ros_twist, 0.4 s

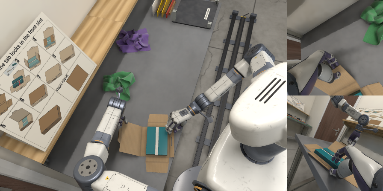R 344 -91 35, 12 59 -80, 48 67 57, 25, tips 15 24 125, 24 64 125, 6 64 125, -10 40 66, -21 39 60. L 566 38 93, -34 -23 -91, -76 -50 41, 17, tips 15 -28 124, 23 -62 125, 6 -58 122, -10 -40 66, -21 -39 60. Base. Camera 136 263 1132, 37 -35 -86, -79 -61 -9

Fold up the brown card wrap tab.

right_twist: {linear: {x: -0.010, y: -0.006, z: 0.018}, angular: {x: 0.00, y: 0.00, z: 0.00}}
right_gripper: {position: 0.007}
right_thumb: {thumb_x: 0.000, thumb_y: 0.006, thumb_z: -0.003}
right_index: {index_x: 0.000, index_y: 0.000, index_z: 0.000}
right_middle: {middle_x: 0.000, middle_y: 0.000, middle_z: 0.000}
right_ring: {ring_x: 0.000, ring_y: 0.000, ring_z: 0.000}
right_little: {little_x: 0.000, little_y: 0.000, little_z: 0.000}
left_twist: {linear: {x: 0.014, y: 0.011, z: 0.006}, angular: {x: 0.00, y: 0.00, z: 0.00}}
left_gripper: {position: 0.019}
left_thumb: {thumb_x: 0.000, thumb_y: 0.000, thumb_z: 0.000}
left_index: {index_x: 0.000, index_y: 0.000, index_z: 0.000}
left_middle: {middle_x: 0.000, middle_y: -0.013, middle_z: 0.007}
left_ring: {ring_x: 0.000, ring_y: 0.000, ring_z: 0.000}
left_little: {little_x: 0.000, little_y: 0.000, little_z: 0.000}
cmd_vel: {linear: {x: 0.000, y: 0.000}, angular: {z: 0.000}}
